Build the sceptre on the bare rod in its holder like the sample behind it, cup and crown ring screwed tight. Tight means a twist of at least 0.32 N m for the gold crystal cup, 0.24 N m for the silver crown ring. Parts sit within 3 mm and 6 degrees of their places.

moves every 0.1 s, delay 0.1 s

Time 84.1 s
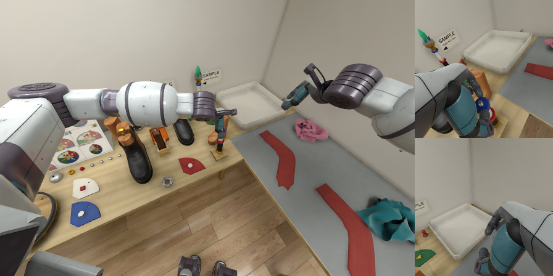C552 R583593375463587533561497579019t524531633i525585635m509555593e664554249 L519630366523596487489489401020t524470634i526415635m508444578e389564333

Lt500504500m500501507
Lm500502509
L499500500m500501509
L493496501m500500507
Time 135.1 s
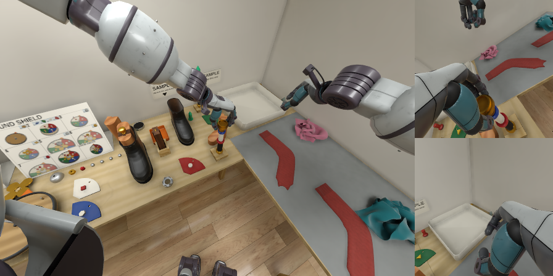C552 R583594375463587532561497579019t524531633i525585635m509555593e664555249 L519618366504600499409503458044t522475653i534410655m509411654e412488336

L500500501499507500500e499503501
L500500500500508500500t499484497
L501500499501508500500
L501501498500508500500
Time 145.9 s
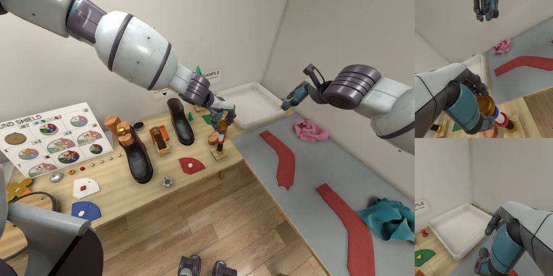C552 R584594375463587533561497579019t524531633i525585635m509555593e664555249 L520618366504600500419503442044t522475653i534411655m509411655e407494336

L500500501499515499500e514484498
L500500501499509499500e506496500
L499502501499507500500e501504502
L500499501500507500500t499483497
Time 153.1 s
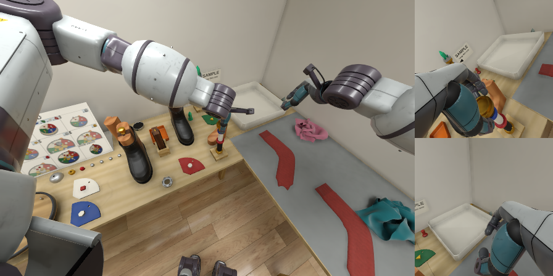C552 R583594375463587532561497579019t524531633i525585635m509555593e664554249 L519618367504600502495502400056t521480653i534404655m509404655e408521344

hold
Lt500498500i500502500m500503500
Lt500495500i500505500m500506500
Li500505500
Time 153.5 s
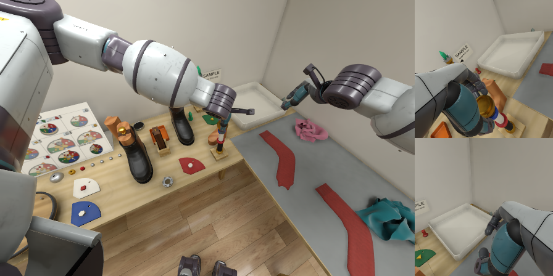C552 R584594375463587533561497579019t524531633i525585635m509555593e664555249 L519618367503600502495502400055t521480653i534404655m509405655e409521345

L499500500500501500500t500496500i500505500m500506500
Lt500501500i500505500m500501500
Li500505500
L501501500500501500500t500495500i500501500m500503499
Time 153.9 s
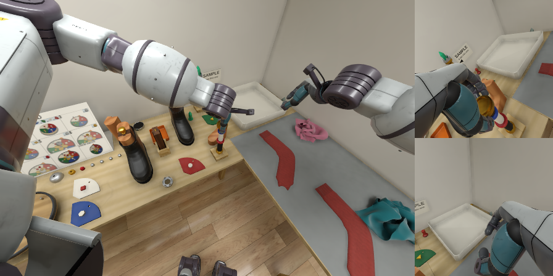C552 R584594375463587533561497579019t524531633i525585635m509555593e664554249 L519618367503600502494502400047t522478653i534410655m509410655e409520345

Lt501484498i499504499m500507498
L500500500500502500500t501477496i499508498m500511497
L500500500500503500500t501477495i499510497m500512496
L499500500500504500500t501477495i499512497m500513496e498496498
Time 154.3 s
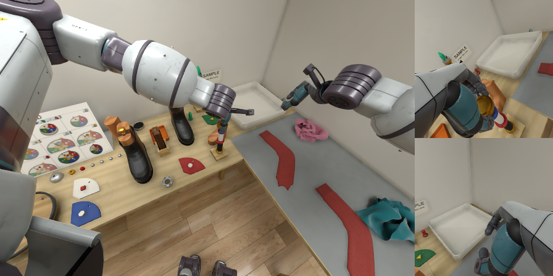C552 R583594375463587533561497579019t524531633i525585635m509555593e664554249 L519618367503600502492502400044t522475653i534411655m509411655e408521344

L500500500500506500500
L500500500500515500500
L500500500500525500500i498511498e477496490
L499500501500536500500
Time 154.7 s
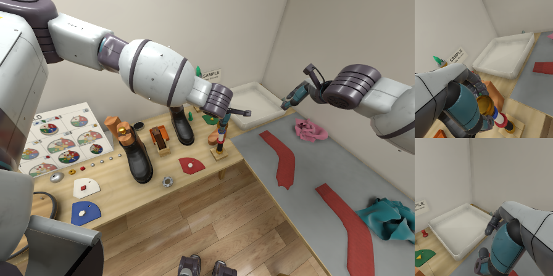C552 R583594375463587533561497579019t524531633i525585635m509555593e664555249 L519618367503600502481502402044t522475653i534412654m509411654e406520343

L499500500500543499500e472487485
L498501500500544499500
L499501499499542499500
L500501500499534499500e507464494
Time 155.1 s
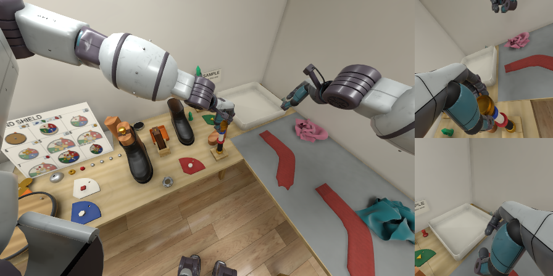C552 R584594375463587532561497579019t524531633i525585635m509555593e665555249 L520618366503600500432502427044t522475653i534412654m509411654e397514338

L500500501499522499500
L500500500499514500500
L500501500499511500500
L499501500500511500500e520473499
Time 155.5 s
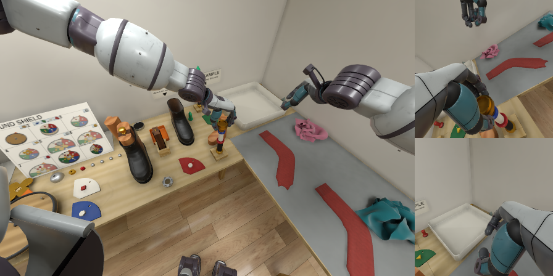C552 R584594375463587532561497579019t524531633i525585635m509555593e664555249 L520619367504600499411503455044t523475653i534412654m509411654e401501337

L499500500500510500500e520477499
L500500501500510500500e510489500
L501500501500510500500e498507502
L501501499500511500500t498477495e482527503
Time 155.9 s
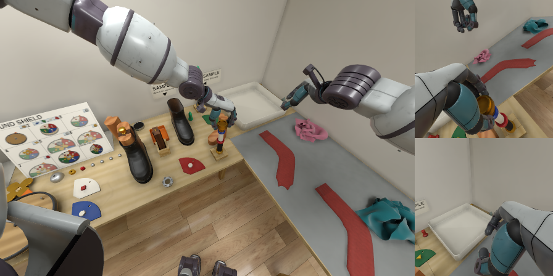C552 R584594375463587533561497579019t524531633i525585635m509555593e664555249 L519618367504600498405503468044t524475653i534411654m509412654e408493337

L500501499500513500500
L499501500500519500500
L499502500499524500500
L500502500499527499500e485554504
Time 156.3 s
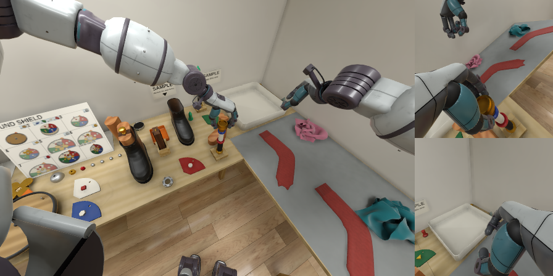C552 R584594376463587533561497579019t524531633i525585635m509555593e664555249 L520618367503600498401503487044t524475653i534411654m509412654e399508338

L500501499499521499500t496477495
hold
L500501499500503500500
hold
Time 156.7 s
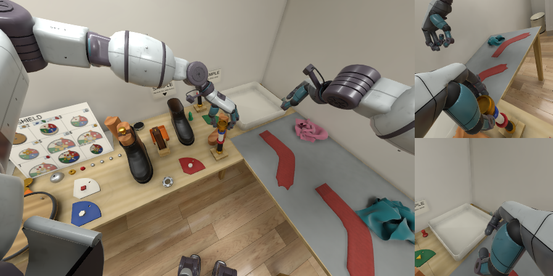C552 R584594375463587532561497579019t524531633i525585635m509555593e664555249 L520618366503600496401504513044t525475653i533411655m509412654e395523339

Lt495478495m500511497
Lt497489498i500505499m500505499
Lt500501500i500500501m501500500
Li500499500m500499500
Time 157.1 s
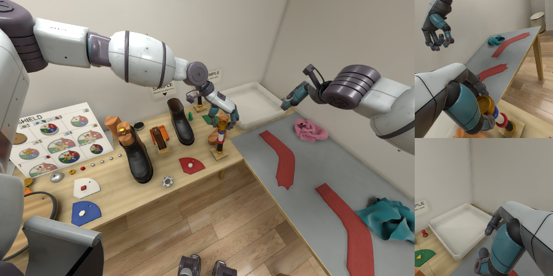C552 R584594376463587533561497579019t524531633i525585635m509555593e664555249 L520618367503600496401504513044t525476653i534411655m509412655e395523339

hold
L500501500t499500500i500499500m500499500
Lt500501500i500498500m500499500
Lt499505500i500494500m500494500
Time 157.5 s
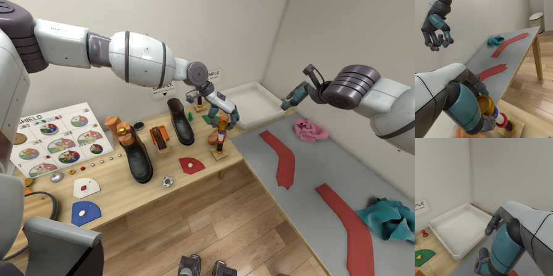C552 R584594376463587533561497579019t524531633i525585635m509555593e664555249 L520618367503600496401504514048t525478654i534409655m509410655e395523339

Lt498507500i500494500m500491500
Lt497503500m500494500
Lm500498500
Lt498498500
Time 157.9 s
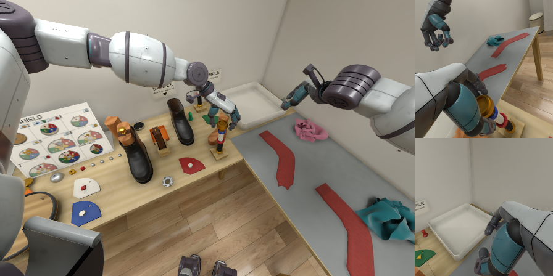C552 R584594376463587533561497579019t524531633i525585635m509555593e664555249 L520619367503600496401504514060t522483654i534403655m509402655e395523339

Lm500501500
L500493501
L498483503
L491476513501494500500
L481477528501485501500
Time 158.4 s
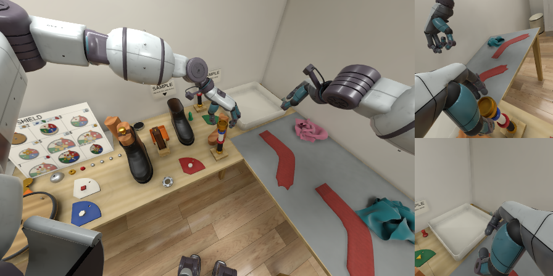C552 R584594376463587533561497579019t524531633i525585635m509555593e664555249 L519614367503600497401504514058t521481654i534403655m509403655e394522339

L474483540502476501500e485472487
L472492543502470500500e488473488
L474499540503468501500e493474490
L477500536503470501500
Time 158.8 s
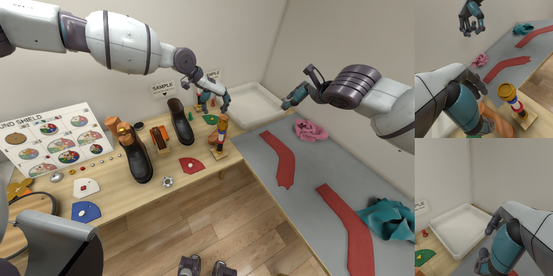C552 R584594375463587533561497579019t524531633i525585635m509555593e664554249 L509608383503600499402503479058t521481654i534403655m509403655e389513334

L480498532503472501500e502476494
L481501530503472502500e499492497
L482504529502472502500e494512500
L482506531503471502500e491527502
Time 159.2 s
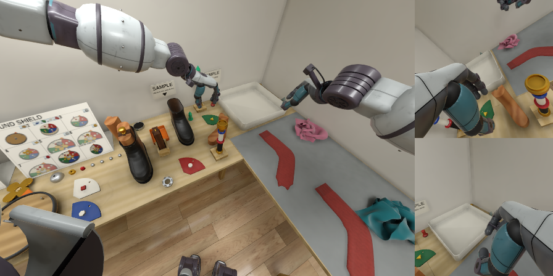C551 R584594375463587533561497579019t524531633i525585635m509555593e664554249 L500609397500600503419501442058t521481654i534403655m509403655e388506332

L480508534503468503500e493533504
L479511536503465503500e504526508
L479515535502464503500e515515512
L481518534502464504500
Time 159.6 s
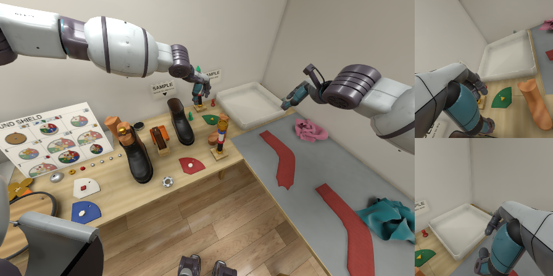C552 R584594375463587533561497579019t524531633i525585635m509555593e665555249 L492613410495600503453500412058t521481654i534403655m509403655e387517333

L482522533502464505500
L481525533501464505500e534514519
L481529533501464504500e539515520
L481533532500464504500e543520520
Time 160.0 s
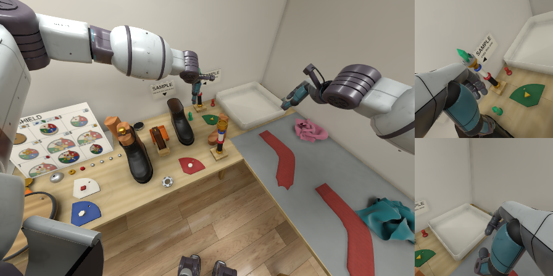C552 R584594375463587533561497579019t524531633i525585635m509555593e664555249 L483621424490599499503499400058t521481654i534403655m509403655e397522340

L482538531500464504500e547527520
L483539530500465504500e549530518
L484540528499468504500
L486537523499474504500
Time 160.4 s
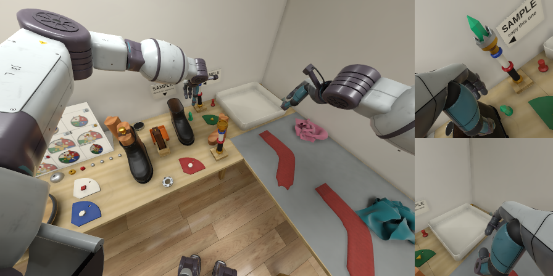C552 R584594375463587532561497579019t524531633i525585635m509555593e664555249 L476636436488599491550498414058t521481654i534403655m509403655e414532347

L490528517500484503500
L494518510501493502500
L496509504
hold
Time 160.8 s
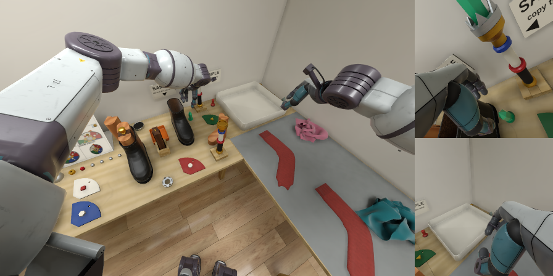C552 R584594375463587533561497579019t524531633i525585635m509555593e664554249 L472646442487598487567499426058t521481654i534403655m509403655e427543350

hold
L501500499500500500500
Lt500501500i500499500
L500500500t500506500i498492501m499510495
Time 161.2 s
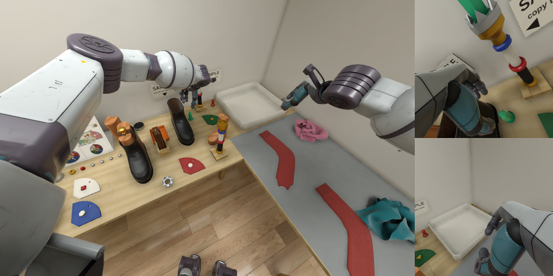C552 R584594375463587533561497579019t524531633i525585635m509555593e664555249 L472647442487598488567499426058t521481654i534403655m509403655e427544350

Lt500517501i494483501m498531478
Lt501522501i493477500m499536460
Lt501521499i492481498m501528449
Lt500516497i493486497m502512468
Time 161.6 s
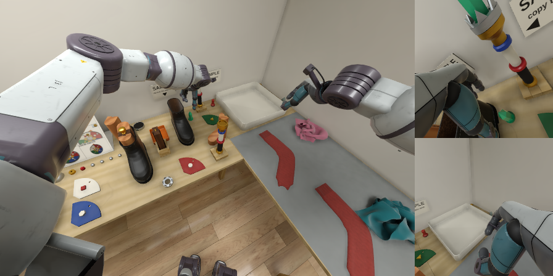C552 R584594375463587533561497579019t524531633i525585635m509555593e664555249 L472647442487598488567499426072t522502655i527380656m507439621e427543350

Lm501504486
Lm500500493
hold
L500502500t500497501i500503501
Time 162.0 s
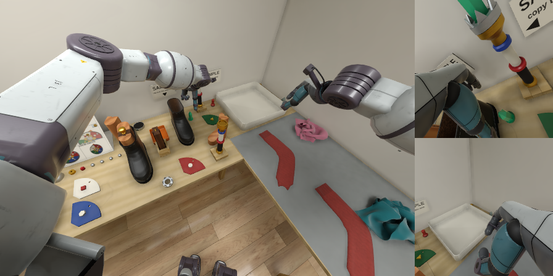C552 R584594375463587533561497579019t524531633i525585635m509555593e664555249 L472647442487598488567499426084t521513652i521373653m508446594e427543350

L500505500t500494501i500506501
L500508499t500491501i500508501
L500510499t500490500i500509500
L500510499t500490500i500509500e503503501
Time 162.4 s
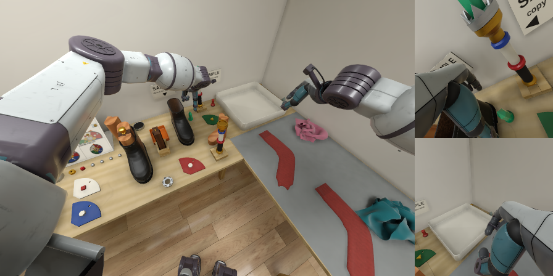C552 R584594375463587533561497579019t524531633i525585635m509555593e664555249 L472649442487598488567499426072t522505653i521381655m508445593e427545350

L500510499t500490500i500510500e504503501
L500509500t500490500i500510500
L500509500t500489500i500510500
L500510499t500489500i500510500
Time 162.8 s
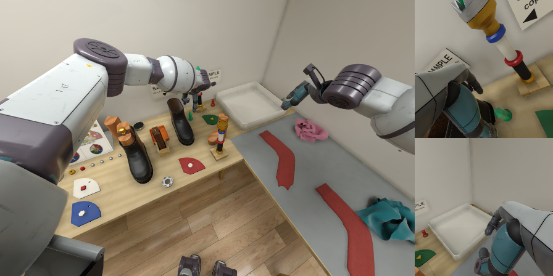C552 R584594375463587533561497579019t524531633i525585635m509555593e664555249 L472653442487598488567499426052t522492653i522394655m508445593e429546351

L500510499t500489500i500511500
L500510499t500490500i501511500
L500510499t500491500i500505500
L501510499t500492500i500505500
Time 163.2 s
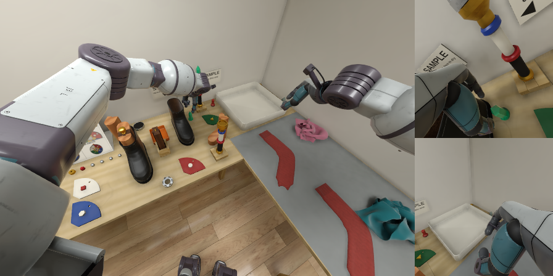C552 R584594375463587533561497579019t524531633i525585635m509555593e664555249 L472657441487598488567499426032t522479653i522408655m508445593e430549350

L501509500t500501500
L501510500t500495499i501511498m500500498
L500510500t500499500i500502500m500500501
L500510499i500501500m500500501
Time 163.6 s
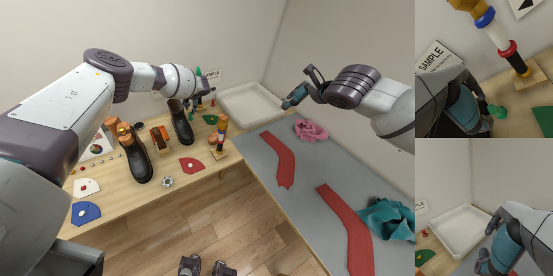C552 R584594375463587533561497579019t524531633i525585635m509555593e664555249 L472661441487598488567499426023t522473653i523415654m508446591e431552350

L500510500t500492499i501507499m500500499e504503500
L500510500t500498500i500499500m500500501
L500509500m500500501
L499509500
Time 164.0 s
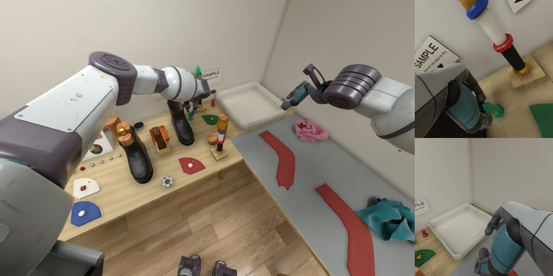C552 R583594375463587533561497579019t524531633i525585635m509555593e664555249 L472665441487598488567499426019t522470653i523416654m508446593e432554350

L500509500
L500510499t500501500
L500510499
L500508500
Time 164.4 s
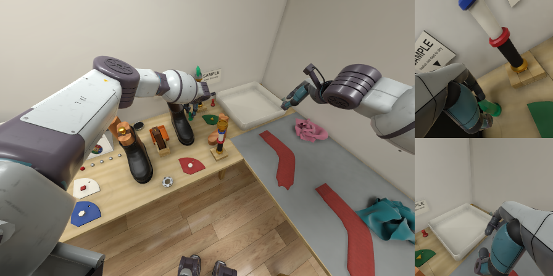C552 R584594375463587533561497579019t524531633i525585635m509555593e664554249 L472669441487598487567499426022t521471653i523413655m508446593e434557350

hold
hold
L500500500
hold
hold
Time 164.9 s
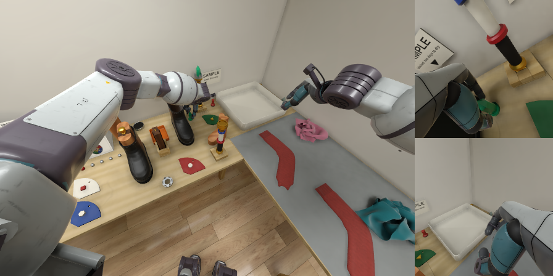C552 R584594375463587533561497579019t524531633i525585635m509555593e664554249 L472671441487598488567499426022t521472653i523413655m508446593e434558350

Lt500499500
Lt500496500i500504500
Lt500495500
Lt500496500i500504500
Lt500496500i500504500
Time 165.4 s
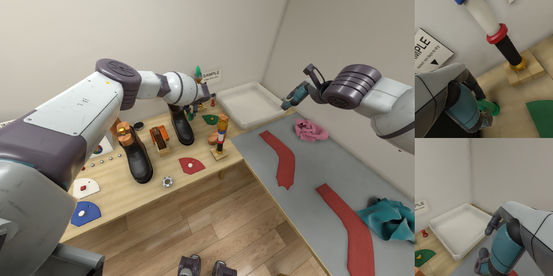C552 R584594375463587533561497579019t524531633i525585635m509555593e664554249 L472671441487598488567499426018t522468653i523415655m508446593e434558350

Lt500497500i501504500
Lt500497500i501505500
Lt500501500i500501500
Lt500496499i500504499m500500499
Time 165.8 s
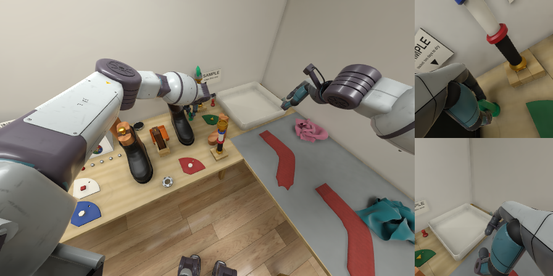C552 R584594375463587533561497579019t524531633i525585635m509555593e664554249 L472671441487598488567499426013t522465653i523419655m508446593e434558350

Lt501491498i501508498m500501496
Lt501489497i501510497
L500493500m500500496
L501484499t501489497i502511497m500500496
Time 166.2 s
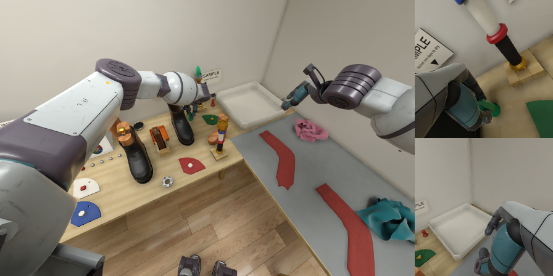C552 R584594375463587533561497579019t524531633i525585635m509555593e664554249 L472671441487598488567499426010t522464653i523420654m508446589e434558350

L506470497500503500500m500500496e490476502
L514461492500505500500m500500496e488469502
L523457486500507500500m500500496e488467501
L530461480499509500500e492471501
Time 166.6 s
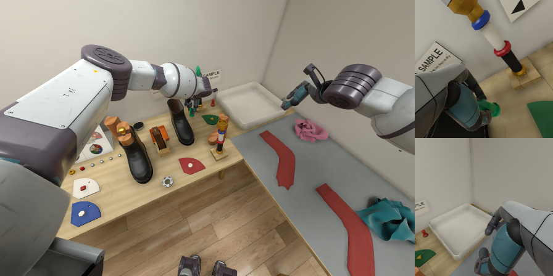C552 R584594375463587533561497579019t524531633i525585635m509555593e664554249 L476658439487599489563500423010t522464653i524420654m508446584e430550350

L535465477499511500500m500500496e495473501
L536467477499511500500e498475500
L536468475499512500500e499475500
L535465475499512500500m500498499e498474499
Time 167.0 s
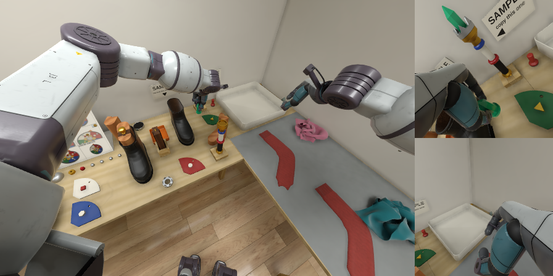C552 R584594375463587532561497579019t524531633i525585635m509555593e664555249 L490643430485598491551500414010t522464653i524420654m508446580e428539351

L532466471499513500500e496475498
L529465469499513500500e493475497
L525464466499513499500e490473496
L521466463498513499500e488475495
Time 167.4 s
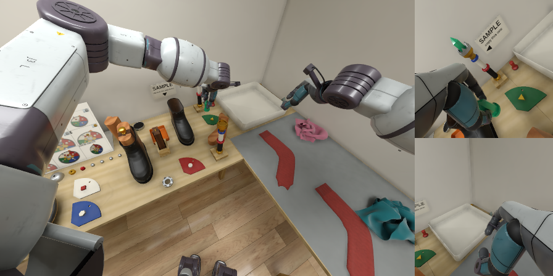C552 R584594376463587533561497579019t524531633i525585635m509555593e664554249 L502629418483598495534501406011t522464653i524420654m508444579e426528350

L517465461499513500500e486475494
L514464460499513500500e485474493
L510467458499512500500e483477492
L507466458499512500500e481476490
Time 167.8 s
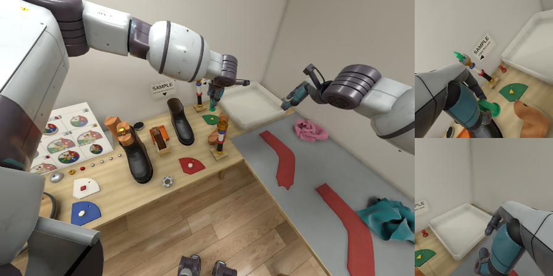C552 R583594375463587532561497579019t524531633i525585635m509555593e664554249 L509614402483599498516500401011t522464653i524420654m508444579e420517347

L507465457499512500500e484477490
L507468456498511500500e484478490
L510473455498511500500e490481492
L515476455499510500500e498482494
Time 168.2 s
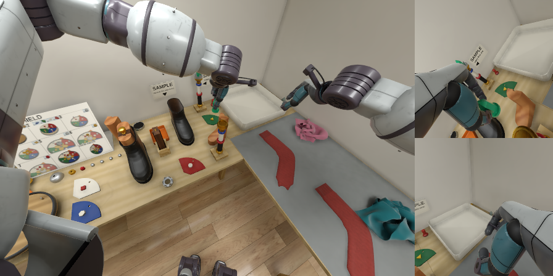C552 R584594375463587532561497579019t524531633i525585635m509555593e664555249 L512601384483599500499500400011t522464653i524420654m508444579e414508344

L518491458499508500500e508492500
L520503465499505500500e515498504
L514513477
L508513490499501500500
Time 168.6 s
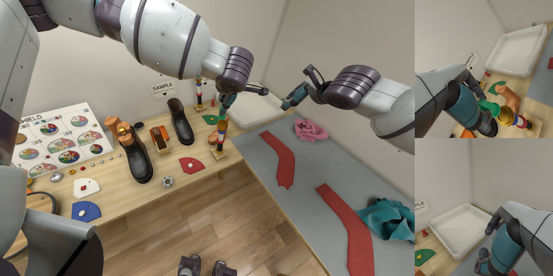C551 R584594375463587532561497579019t524531633i525585635m509555593e664555249 L519598368483599502489500401011t522464653i524420654m508444579e415504343

L502511497
hold
hold
hold
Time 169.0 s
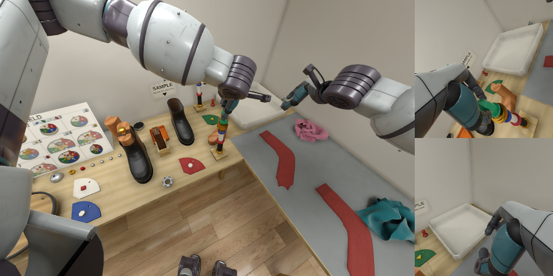C552 R584594375463587533561497579019t524531633i525585635m509555593e664555249 L520602367483599502488500401011t522464653i524420654m508444579e418506344

L500500500
L499502499501500500500
L497503498503500500500
L497504498
